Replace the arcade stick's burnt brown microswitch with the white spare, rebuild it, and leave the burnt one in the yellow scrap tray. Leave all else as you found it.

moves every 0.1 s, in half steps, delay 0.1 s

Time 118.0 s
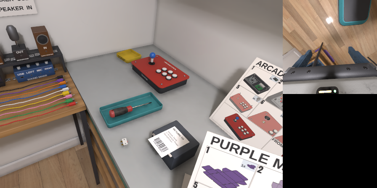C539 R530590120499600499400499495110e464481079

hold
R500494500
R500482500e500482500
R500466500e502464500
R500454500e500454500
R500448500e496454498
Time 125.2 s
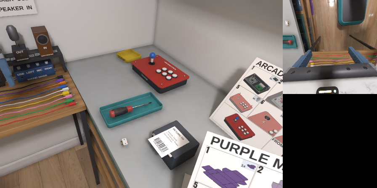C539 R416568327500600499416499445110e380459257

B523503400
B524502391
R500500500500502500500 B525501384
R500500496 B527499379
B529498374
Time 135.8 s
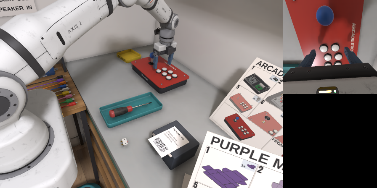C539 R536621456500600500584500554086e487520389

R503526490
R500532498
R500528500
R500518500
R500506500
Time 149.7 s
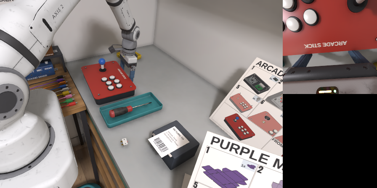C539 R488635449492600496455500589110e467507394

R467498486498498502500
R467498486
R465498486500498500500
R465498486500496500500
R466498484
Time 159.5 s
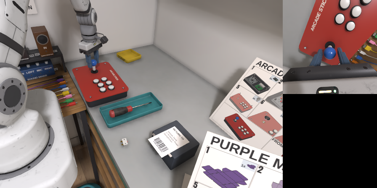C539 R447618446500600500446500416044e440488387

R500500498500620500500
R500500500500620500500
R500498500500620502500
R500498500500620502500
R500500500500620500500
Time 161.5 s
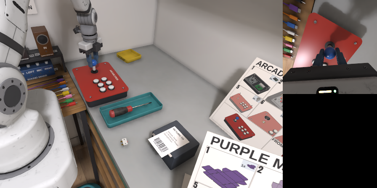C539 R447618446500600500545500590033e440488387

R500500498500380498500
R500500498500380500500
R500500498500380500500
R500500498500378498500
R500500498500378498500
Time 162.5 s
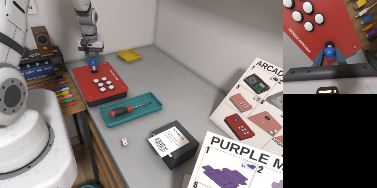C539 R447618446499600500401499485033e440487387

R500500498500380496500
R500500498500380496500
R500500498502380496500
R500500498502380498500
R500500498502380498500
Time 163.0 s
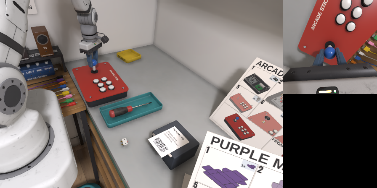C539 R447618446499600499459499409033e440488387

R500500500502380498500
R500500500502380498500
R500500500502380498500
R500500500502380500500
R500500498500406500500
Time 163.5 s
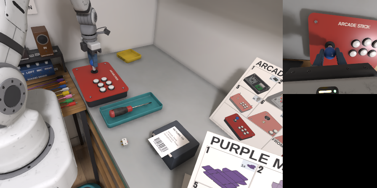C539 R447618446501600500572499431033e440488387

R500500498500454500500
hold
hold
R500500498500500500511
hold
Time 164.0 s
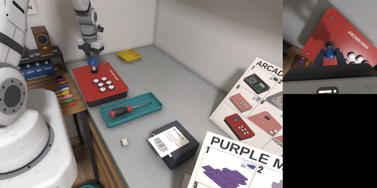C539 R447618446500600500595500467033e440487387

R500500500
hold
R500500500500510500500
R500500500500550500500
R500498500500594500500
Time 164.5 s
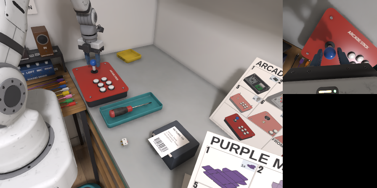C539 R447618446500600500594500465044e440487387

R500498500500616502500
R500500500502620502500
R500500500500620500500
R500500500500618500500
R500500500500618500500
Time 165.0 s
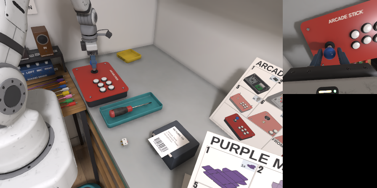C539 R447618446500600500531500405044e440487387

R500500500500620502500
R500500500500620502500
R500500500500620500500
R500498500500620500500
R498498500500620502500
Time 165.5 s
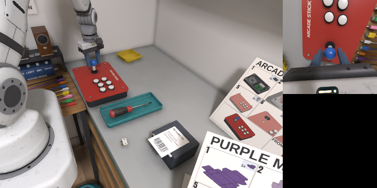C539 R447618446500600500421500438044e440488387

R500500500500620502500
R500500500500620500500
R500500500500618500500
R500500498502618500500
R500500498502620502500
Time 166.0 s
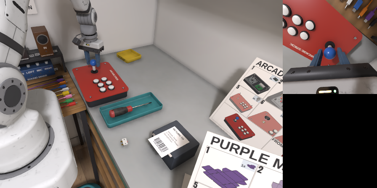C539 R447618446500600500410501543044e440488387

R500498500500620502500
R500498500500620502500
R500500500500620500500
R500500500500620500500
R500500500500612500460
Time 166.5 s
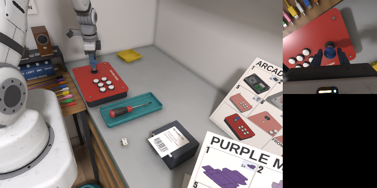C539 R447618446500600500500500600044e440487387

R500500500502570500460
R500500500502524500460
hold
R500500500500500500466
hold
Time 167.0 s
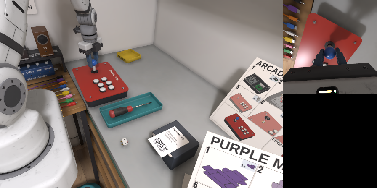C539 R447618446500600501551499586033e440487387

R500500500500492500500
R500500500498450500500
R500500500498406500500
R498500500498386500500
R498500498498380498500
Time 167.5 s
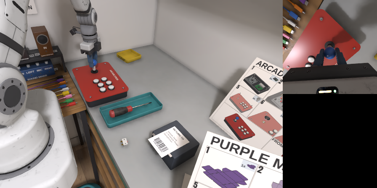C539 R447618446500600501517499598032e440487387

R498500498498380498500
R498500498498380498500
R500500498498380498500
R500500498498380498500
R500500498498380496500
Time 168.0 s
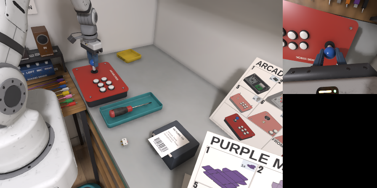C539 R447618446499600501426499568032e440487387

R500500498500380496500
R500500498500380496500
R500500498500380496500
R500500498500380496500
R500500498500380496500
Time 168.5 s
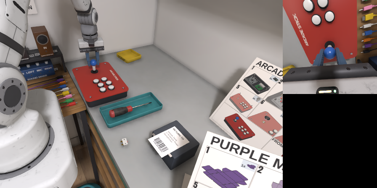C539 R447618446499600500411499454032e441488387

R502500498502380496500
R502500498502380496500
R502500498504380496500
R502500498504380498500
R502500498502380498500
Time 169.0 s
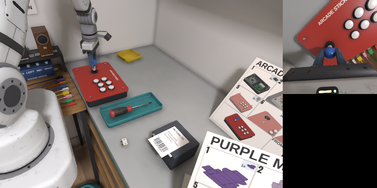C539 R447618446500600499503499400032e440488387

R502500500502380500500
R500500500502380500500
R500500500502388500500
R500500500502430500500
R500500500502474500500
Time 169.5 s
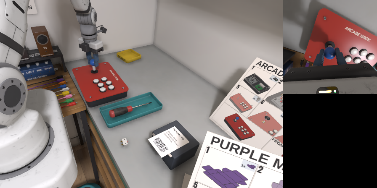C539 R447618446500600500590500457032e440487387

hold
R500500500500500500500
hold
hold
R500500500500500500512
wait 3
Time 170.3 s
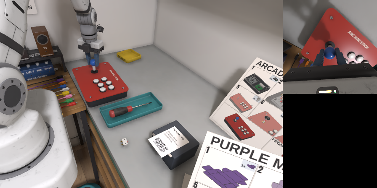C539 R447618446500600500595500467032e440487387

R500498500500508500500
R500498500500550500500
R500500500500594500500
R500500500500616502500
R500500500500620502500
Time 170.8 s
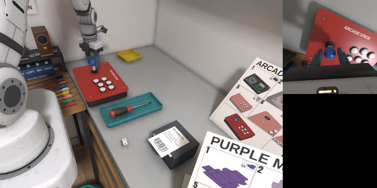C539 R447618446500600500577500436044e440487387

R500500500500620500500
R500500500500618500500
R500500500500618500500
R500498498500620500500
R500498500500620502500
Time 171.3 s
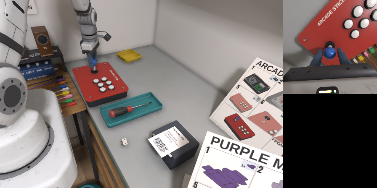C539 R447618446500600500477500403044e440487387

R500500500502620502500
R500500500500620500500
R500500500500620500500
R500500500500620502500
R500500498500620502500
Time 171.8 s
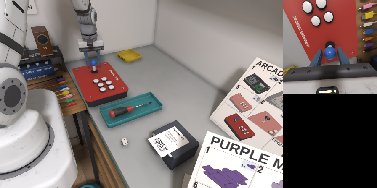C539 R447618446501600500402501479044e440487387

R500500500500620500500
R498500500500618500500
R500500500500618502500
R500498500502620502500
R500498500502620500500
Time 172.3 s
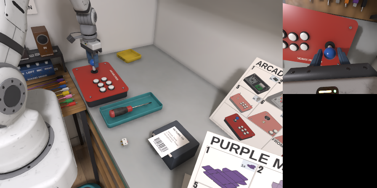C539 R447618446500600500437500578044e440487387

R500500500500620500500
R500500500500620502500
R500500500500612502460
R500500498500570500460
R500500500500524500460
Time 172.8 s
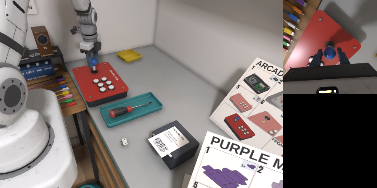C539 R447618446500600500541500591044e440487387

R500500500500504500465
R500500500500492500500
R500500500500450500500
R500500500500404500500
R498500500500384500500
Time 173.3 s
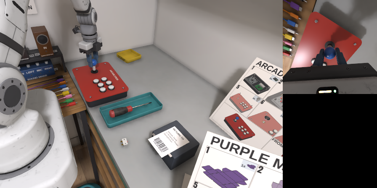C539 R447618446500600500537500593033e440487387

R498500500500382498500
R498500498500380498500
R498500498500380498500
R498500498500380500500
R500500498498380500500
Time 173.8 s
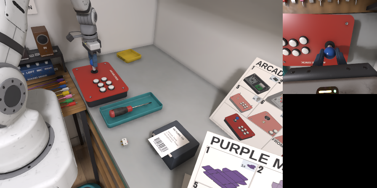C539 R447618446500600500434500576033e440487387

R500500498498380498500
R500500498500380498500
R500500498500380498500
R500500498500380498500
R500500498500380496500
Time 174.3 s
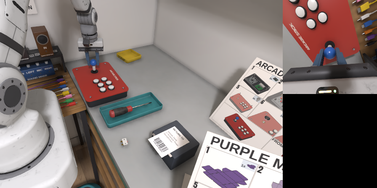C539 R447618446499600500403499474033e440487387

R500500498500380496500
R500500498500380496500
R502500498500380496500
R502500498502380496500
R502500498502380498500
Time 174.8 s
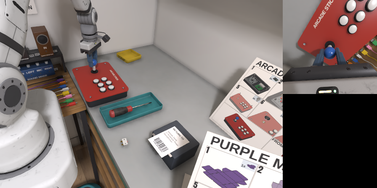C539 R447618446500600499481499402033e440487387

R502500498502380498500
R502500500502380498500
R500500500502380500500
R500500500502388500500
R500500500502430500500
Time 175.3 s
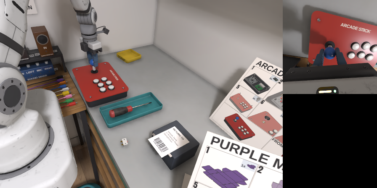C539 R447618446500600499580499440033e440487387

R500500500500474500500
hold
hold
R500500500500500500511
hold
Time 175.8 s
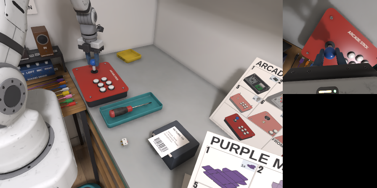C539 R447618446500600500595500467033e440487387

hold
hold
R500498500500508500500
R500498500500550500500
R500500500502594500500
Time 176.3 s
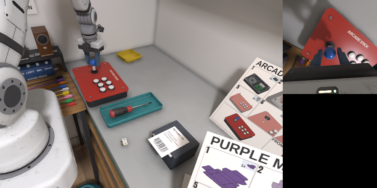C539 R447618446500600500592500461044e440487387

R500500500502616502500
R500500500500620502500
R500500500500620502500
R500500500500620500500
R500498498500620500500
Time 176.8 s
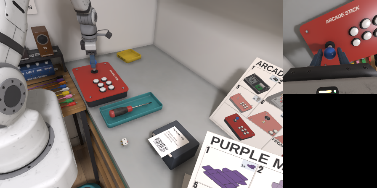C539 R447618446500600500510500400044e440487387

R500498500500618502500
R500500500500618502500
R500500500500620502500
R500500500500620500500
R500500500500620500500
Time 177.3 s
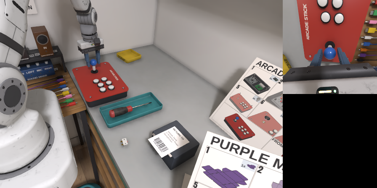C539 R447618446500600500415500447044e440487387

R500500500500620502500
R500500500500620502500
R500500498500618502500
R498500500500618500500
R500498500500620500500
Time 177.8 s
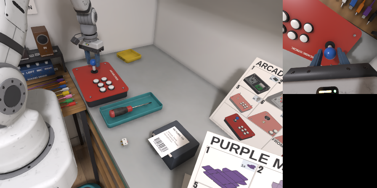C539 R447618446500600500415500553044e440487387

R500500500500620502500
R500500500502620502500
R500500500502620500500
R500498500500620500500
R500500500500620502500
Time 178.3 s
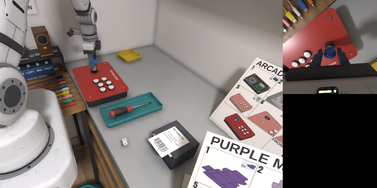C539 R447618446500600500500500600044e440487387

R500500500500618502500
R500500498500618500500
R500498500500620500500
R500500500502612500460
R500500500500570500460
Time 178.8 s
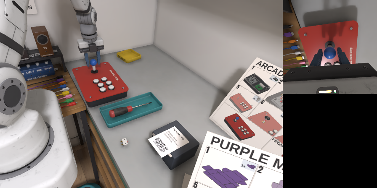C539 R447618446500600500594500535044e440487387

R498500500500526500460
R500500500500504500461
R500500500
hold
R500500500500490500500
R500500500500450500500
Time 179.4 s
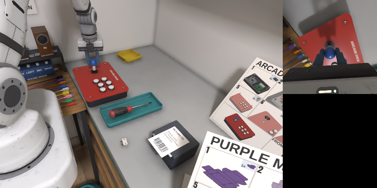C539 R447618446500600500599500514033e440487387

R500500500500406500500
R500500500500384500500
R500500500500380498500
R500500500500380498500
R500500500500380498500
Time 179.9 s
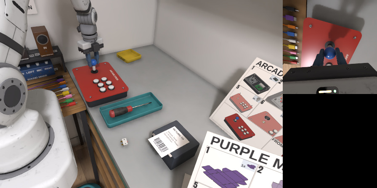C539 R447618446500600500558500582033e440487387

R500500500500380498500
R500500500500380498500
R500500498500380498500
R500500498500380500500
R500500498500382500500
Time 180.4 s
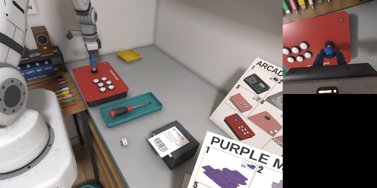C539 R447618446500600500452500588033e440487387

R500500498500382498500
R500500498500380498500
R500500498500380498500
R500500498498380498500
R500500498498380498500
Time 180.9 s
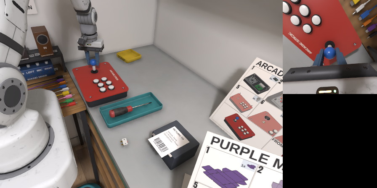C539 R447618446500600501400500496033e440487386

R500500498500380498500
R500500498500388498500
R500500498500430496500
R500500498500474498500
hold
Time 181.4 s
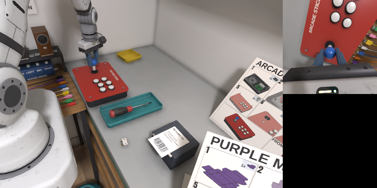C539 R447618446500600499446499416033e440487387

hold
R500500498502452498500
R500500498502402498500
R500500498502382498500
R502500498502380498500
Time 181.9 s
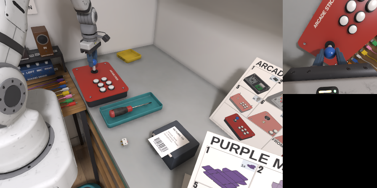C539 R447618446500600499481499402033e440487387

R502500498502380498500
R500500500502382498500
R500500500500382498500
R500500500500388498500
R500498500500430500500
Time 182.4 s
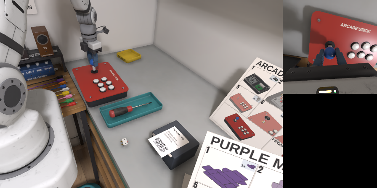C539 R447618446500600500580500440033e440487386

R500496500500474500500
R500496500500496500500
hold
R500500500
hold
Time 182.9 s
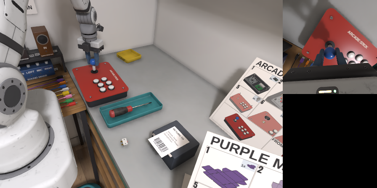C539 R447617446500600500595500467033e440487386

R500498500
R500492500
R500482500
R502472498
R506466499500502500500
R510470497500504500500
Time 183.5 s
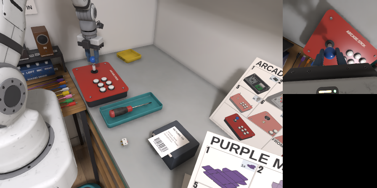C539 R447614446500600500594500467033e440485384

R519482494500504500500
R537496490500510500500
R558510485500516500500
R583524478500522500500
R604532472500526500500
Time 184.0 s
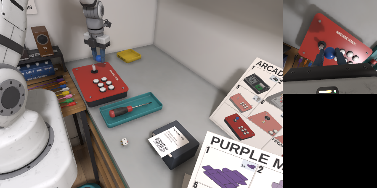C539 R456610444500600500592500460033e444483382

R612534469500528500500
R615536467500528500500
R613536467500530498500
R608536470500528498500
R589542476500522498500
